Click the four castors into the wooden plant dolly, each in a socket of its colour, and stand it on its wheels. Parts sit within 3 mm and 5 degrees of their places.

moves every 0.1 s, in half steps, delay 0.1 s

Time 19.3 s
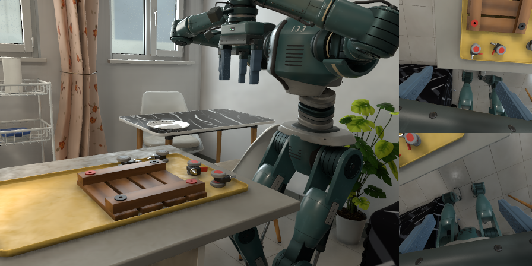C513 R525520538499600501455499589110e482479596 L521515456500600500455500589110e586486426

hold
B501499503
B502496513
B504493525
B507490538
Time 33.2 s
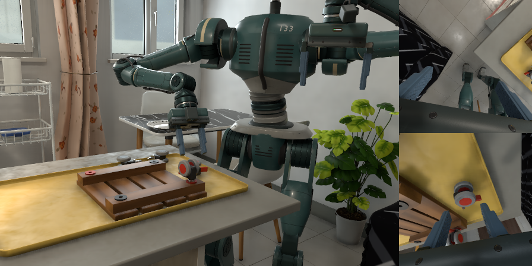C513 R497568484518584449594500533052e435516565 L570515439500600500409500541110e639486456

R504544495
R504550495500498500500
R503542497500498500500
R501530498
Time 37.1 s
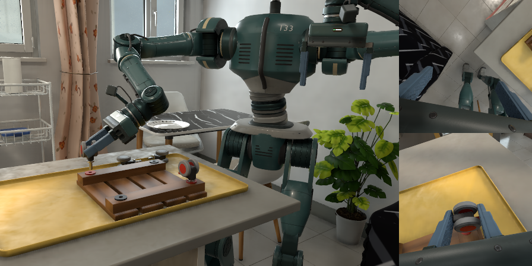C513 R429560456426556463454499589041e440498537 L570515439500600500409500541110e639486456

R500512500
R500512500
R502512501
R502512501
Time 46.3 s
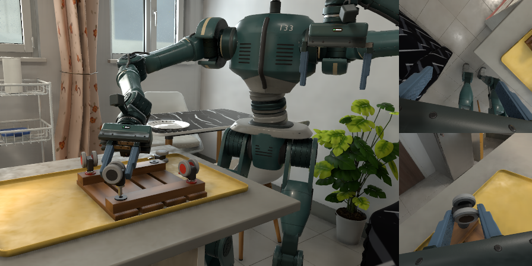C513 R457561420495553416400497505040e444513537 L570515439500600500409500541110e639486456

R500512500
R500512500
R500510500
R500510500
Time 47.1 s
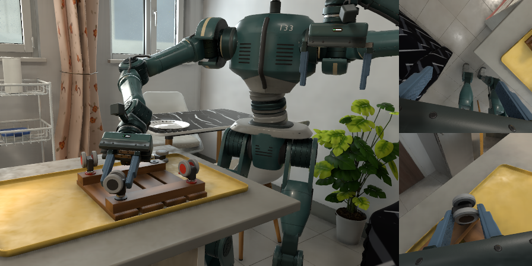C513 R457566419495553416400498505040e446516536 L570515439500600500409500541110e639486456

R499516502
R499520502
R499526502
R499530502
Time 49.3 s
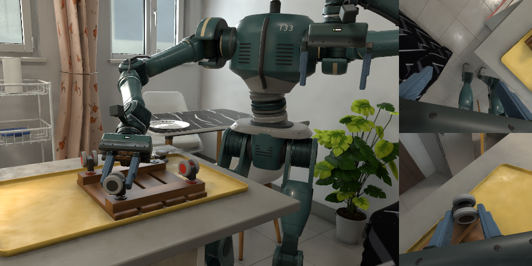C513 R457566419496553415400499504045e446516536 L569515439500600500409500541110e639486456

hold
hold
R501498504
R503480516
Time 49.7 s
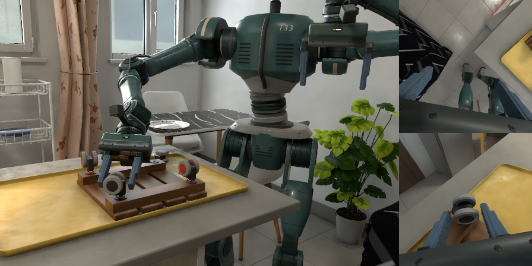C513 R457566420495554416400498504051e446516536 L570515439500600500409500541110e639486456

R504462533
R508452558
R512454580
R515462594508504496500
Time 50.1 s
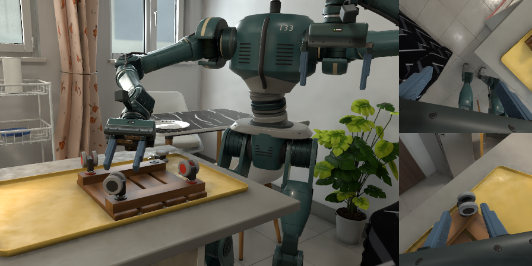C513 R459557432495554416400498505051e438512548 L570515439500600500409500541110e639486456

R517472601518510491500
R519480603528516486500
R517488607537522483500
R517494609540526482500
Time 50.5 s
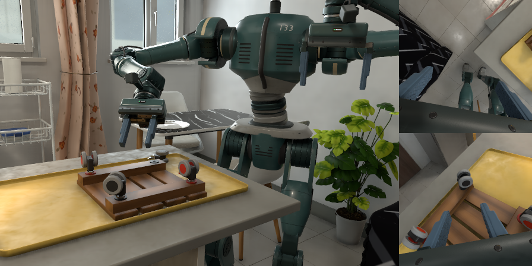C513 R462552452492566426401504514051e434507558 L570515439500600500409500541110e639486456

R520498612541528484500
R519502614543530485500
R519506614542530487500
R519512614539530490500
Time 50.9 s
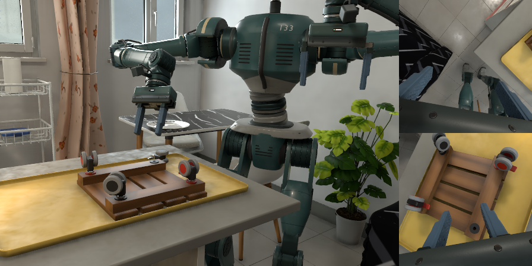C513 R466552476488586451407508537051e431502564 L570515439500600500409500541110e639486456

R519516614539530492500e498488514
R519526609532526494500e496492524
R518536599520518496500e496498537
R514544572511508497500e500508532
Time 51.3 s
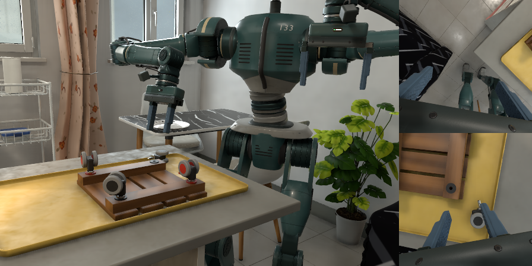C513 R470556500485596476417501556051e430499569 L570515439500600500409500541110e639486456

R509544543
R504530520502500501500
hold
hold
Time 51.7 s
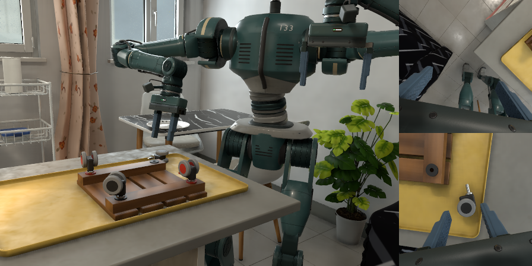C513 R472563509485597479418500557051e430501575 L570515439500600500409500541110e639486456

hold
R499516497
R499534496
R501550496
R501554496
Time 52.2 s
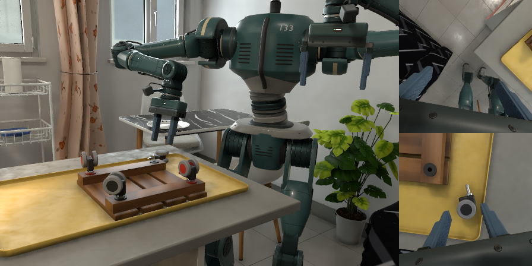C513 R472568508485597479418499557051e431504574 L570515439500600500409500541110e639486456

R501546498
R500534500
R500516500
hold
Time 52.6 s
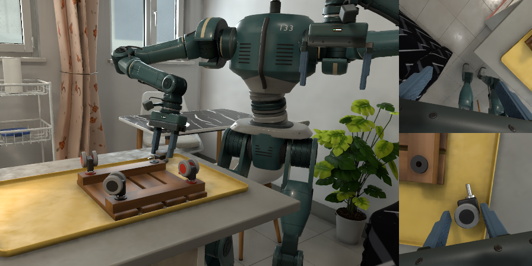C513 R472577508485597479418499557051e431507573 L570515439500600500409500541110e639486456

hold
R500500500498500499476
hold
hold
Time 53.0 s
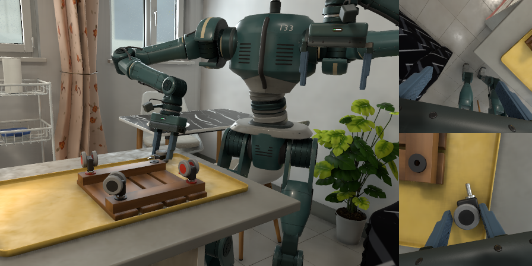C513 R472577508485597479418500557043e431507573 L570515439500600500409500541110e639486456

hold
hold
hold
R499474497499502496500
R498448493497506489500
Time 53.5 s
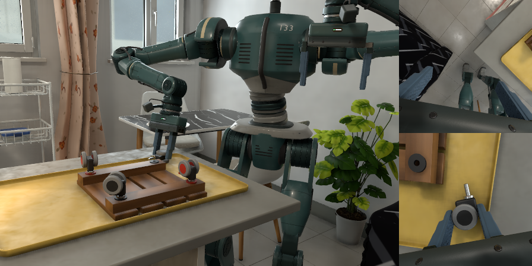C513 R472577508486597479418500557040e431507573 L570515439500600500409500541110e639486456

R501440485494522466500
R505442478489538444500
R504448474491544432500
R501456471495544427500
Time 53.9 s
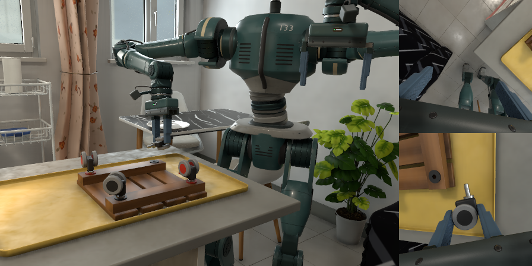C513 R473563504516595473441531574040e430499584 L570515439500600500409500541110e639486456

R501462466502544425500
R499466464508542425500
R498472461515538423500
R497476459521532423500
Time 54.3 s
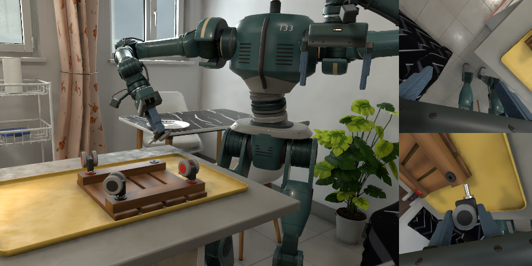C513 R473556497551579467484547587040e431499588 L570515439500600500409500541110e639486456

R495480458528528423500
R495488458531524424500e503536446
R492498453535518425500
R488510452536512430500
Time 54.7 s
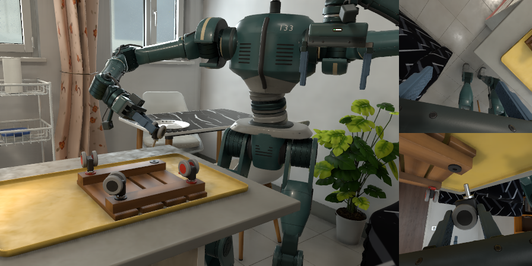C513 R471552487582546467525523594040e431505579 L570515439500600500409500541110e639486456

R488530460524506453500
R490540472511502480500
R496528486504502495500
hold
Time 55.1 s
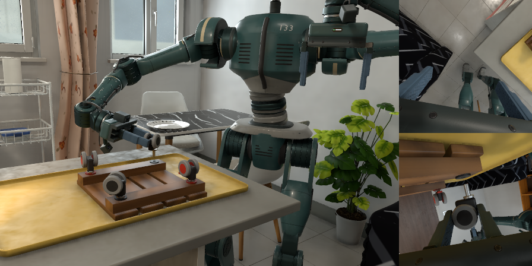C513 R469558480592525470531500595040e435516564 L570515439500600500409500541110e639486456

hold
hold
hold
R500504500
R503506499499500502500
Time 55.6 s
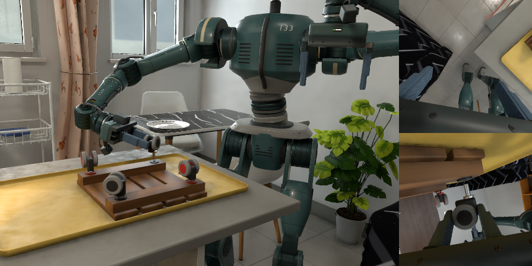C513 R469559479592526469532500595040e435517564 L570515439500600500409500541110e639486456

R503510499
R502512501
R500512500
R500512500
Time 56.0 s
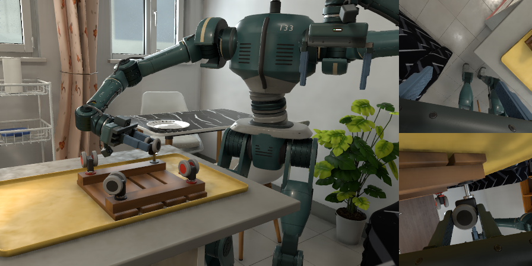C513 R469561479591526469532500595040e436518563 L570515439500600500409500541110e639486456

R500510500
R500510500
R500510500
R500512500
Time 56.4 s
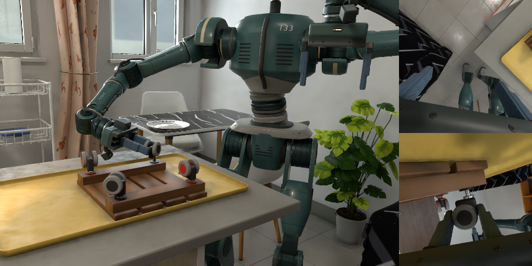C513 R469563479591526469532500595040e436519563 L570515439500600500409500541110e639486456

R500512500
R500512500
R499512502
R499518502501500503500
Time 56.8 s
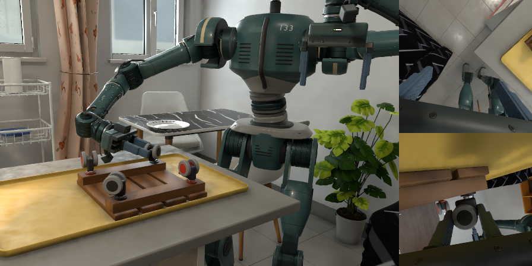C513 R469565479592526469532501595040e437520562 L570515439500600500409500541110e639486456

R499522502
R499528502
R501532503
R498502499500500500500
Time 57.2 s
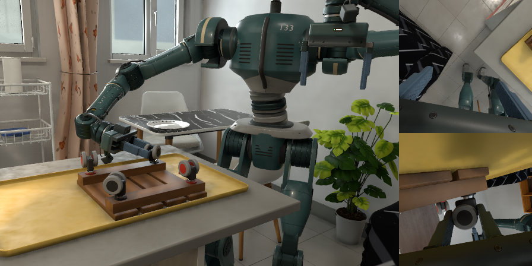C513 R469565479592524469532501595040e438521561 L570515439500600500409500541110e639486456

R498502499501500503500
hold
hold
hold
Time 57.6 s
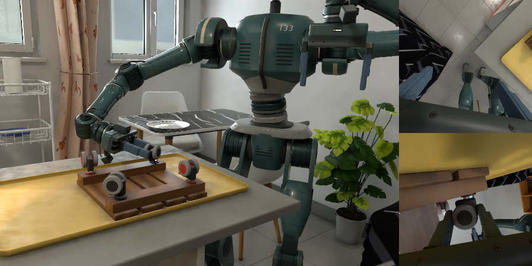C513 R469565479592525469531501595040e437521561 L570515439500600500409500541110e639486456

hold
R500498500503502503500
R499494502
R498494499501500503500
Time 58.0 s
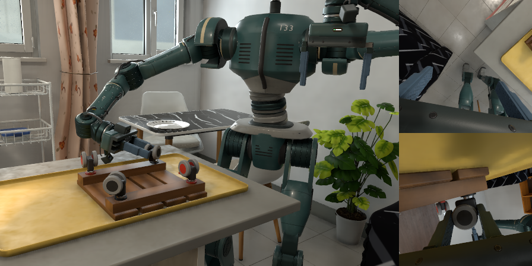C513 R469565479592526469532500595040e437520562 L569515439500600500409500541110e639486456

R498494499
hold
hold
R500500500
R500504500498502499511
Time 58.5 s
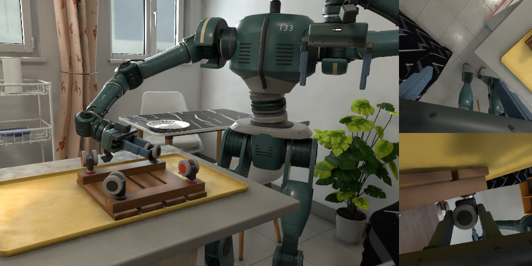C513 R469565479592527470531500595040e437520562 L569515439500600500409500541110e639486456

R500504500
hold
hold
R497500501 L496502501500500500460
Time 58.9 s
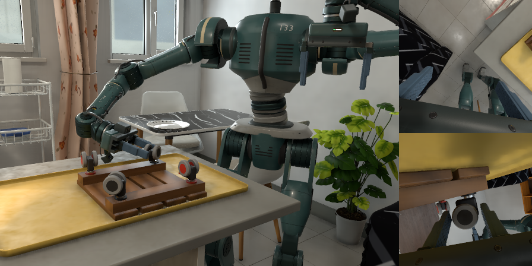C513 R469565479591526469532501595051e437520562 L570515439500600500409500541110e639486456

R491480501 L475512498501500503460e487494496
R483460501500498506500 L449524496503498509460
R480456498492492531500 L421536497508496526460
R478462495483484558500 L404546498515496543465
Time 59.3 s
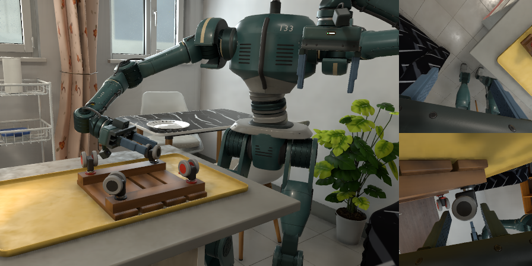C513 R467561479591528469532501595051e436518563 L564517438497600501409497541087e636486455

R480470491481478570500 L396550497520494555500
R480480489483474572500 L394550497522494562500
R480484485486468573500 L394552497523494564500
R478488482491464573500e499452466 L398552496523494564500
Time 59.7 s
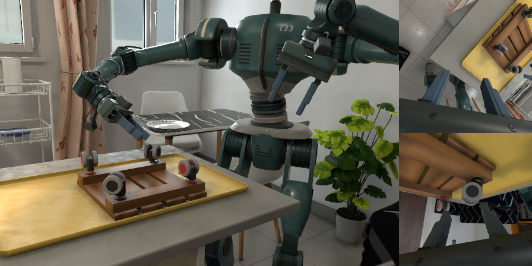C513 R462554478568569477505526596051e432504563 L539529438455588516418453533052e632502455

R480494479496460570500e505456447 L403554495522494560500
R480504477501456568500 L409554495521494551500
R482520479505454567500 L426550495514496534500
R484532486509458562500 L447540495505498516500
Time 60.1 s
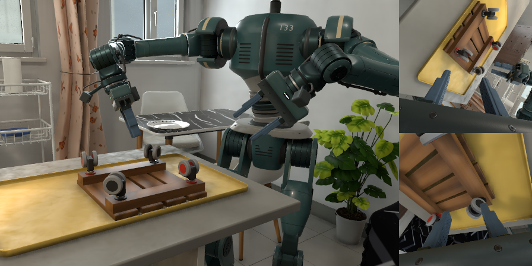C513 R458554473529595491462520590051e434496550 L518542437424560526443420519052e626518458

R490540492508468545500 L471522499502498507500
R493542496506480525500
R496528499503492511500
hold
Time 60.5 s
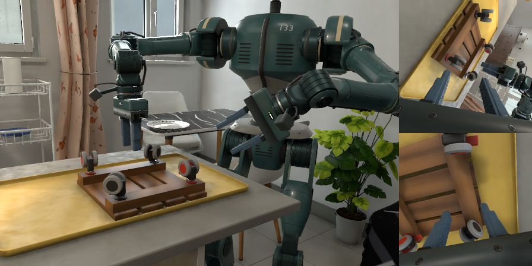C513 R456562471502600499441502581051e437496543 L513545437421556526447417517052e623520458

R500500500500500500500
R500500500
R500504500
R502518501
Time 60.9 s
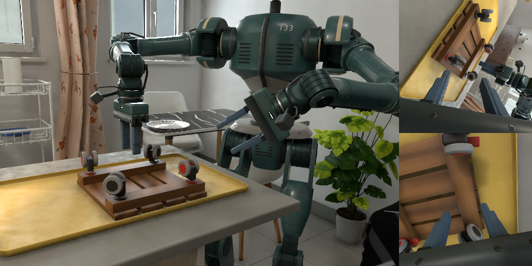C513 R455563471500600500440501580051e437497543 L513545437421556526447417517052e623520458

R501536503
R501554503
R501564503
R499554502
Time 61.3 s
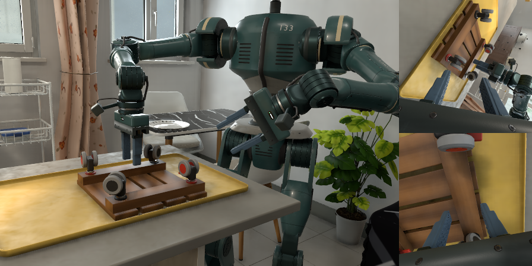C513 R456572472501600500440500580051e438500543 L513545437421556526447417517052e623520458

R500536500
R500518500
R500506500
hold
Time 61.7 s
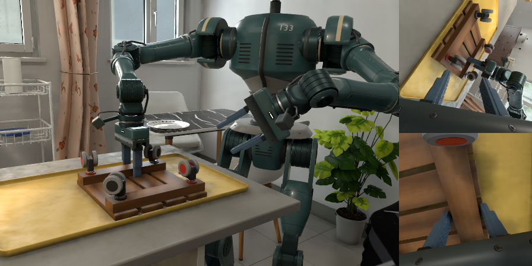C513 R456578472500600500440500580051e439503542 L513545437421556526447417517052e623520458

R500504500502500501474
hold
hold
hold
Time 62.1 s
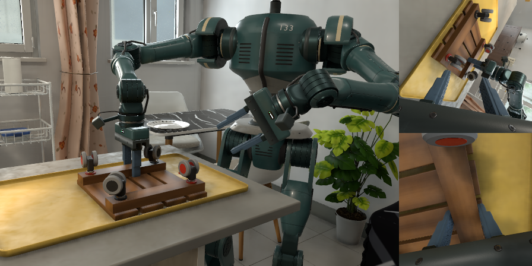C513 R456578472500600500441500580039e439503542 L513545437421556526447417517052e623520458

hold
hold
R503496497505498491500 L496500499500500500486
R505486497510500482500 L491500501
R511470497514506475500 L489502503
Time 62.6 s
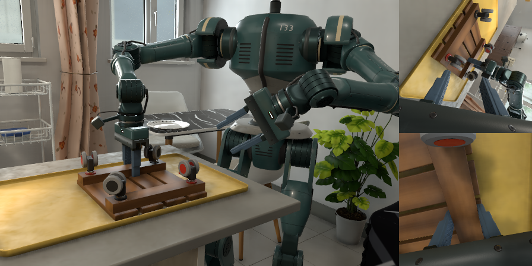C513 R456578472502600502440500580040e439504541 L513545437421556526447417517049e623520458

R521460501517514474500 L488500504
R528462505514524475500 L486500504
R531468508511532478500 L484500505
R529470507509536480500 L479498508
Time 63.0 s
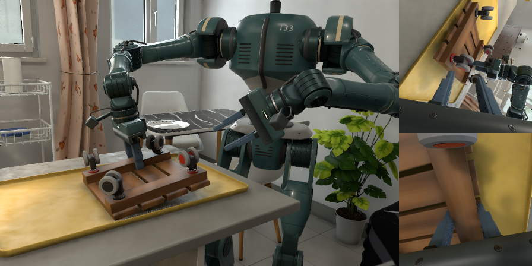C513 R460572472520597512448500586039e440503538 L510546438421556526447417517038e621520458

R530472506506536483500 L477498507
R532476506503536484500 L477500507
R535476503501536484500e487498527 L476500509499502502500
R535478501499536483500e487500527 L478500510
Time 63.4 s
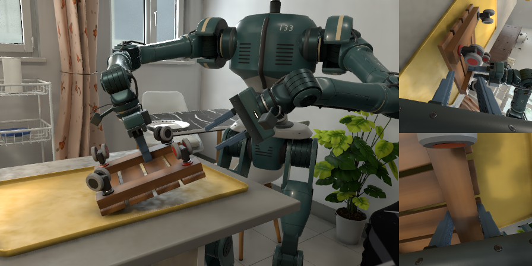C513 R467567474535593511473499596039e439504541 L505546439421556526447417517038e617521458

R534480499499536483500e487498527 L479500508
R530482497499538485500 L481500506
R527482496498538487500 L484500505
R525484495496536488500 L484500505
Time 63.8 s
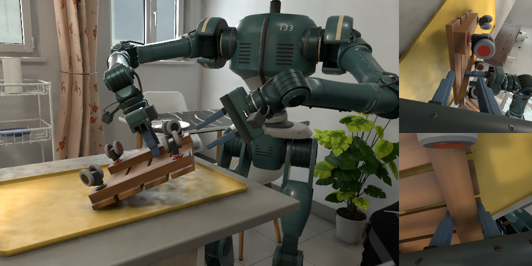C513 R474564474547588500500500600039e436503547 L500546441421556527447417518038e613521458

R523486493495536490500 L485498506
R521486492497530491500 L488498504
R515488494496520492500 L491500503
R507492498497512497500
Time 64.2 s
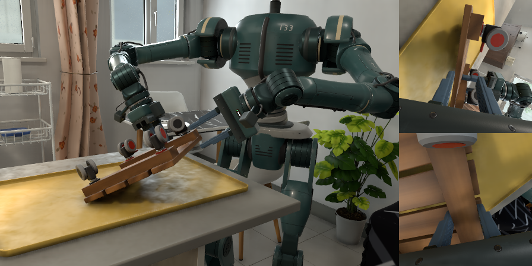C513 R480561472553584485528499596039e434504553 L497545442421556527447417518038e609521458

hold
hold
hold
R500496500496500499500 L491512503501500503500
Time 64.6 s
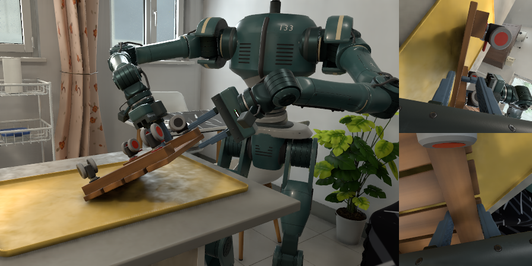C513 R481561472553583483531499595039e434504553 L496546442421556527447417518038e609521458

L479526508503500505500
L464538513504500508500
L452544518504500508500
L447544520503500505500
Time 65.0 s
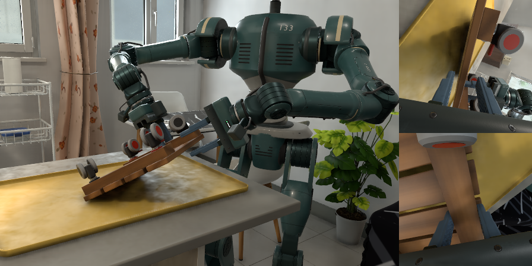C513 R481561472553583483532500595039e434504554 L489553445419551528451414516038e603526461

R500496500496500501500 L446540518501498503500
L455534515
L467522512
L483510507
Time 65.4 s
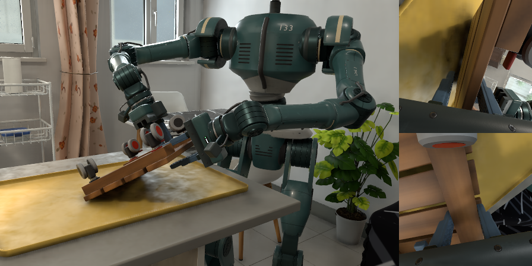C513 R481561472553583482532500595039e434504554 L479561448418550528452413515038e593529464

hold
hold
L502498501500500500462
hold
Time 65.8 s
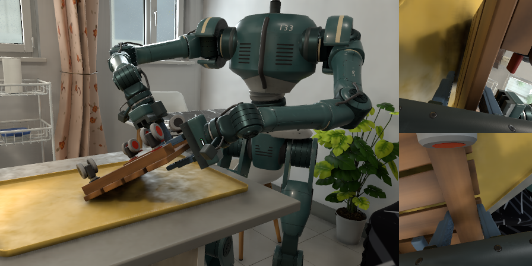C513 R481561472553583482532500595039e434504554 L478561448418550528452414515038e592529464

hold
L500500500
hold
hold
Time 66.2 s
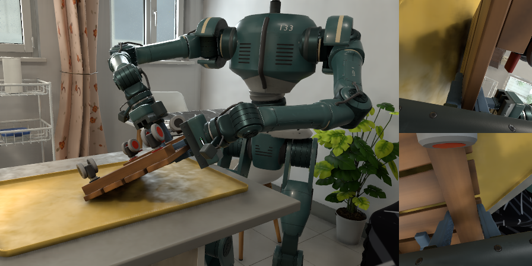C513 R481561472553583483531500595039e434504554 L478561448418550528452414515012e592529464

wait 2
R501498498498500499520
hold
L500500500
hold
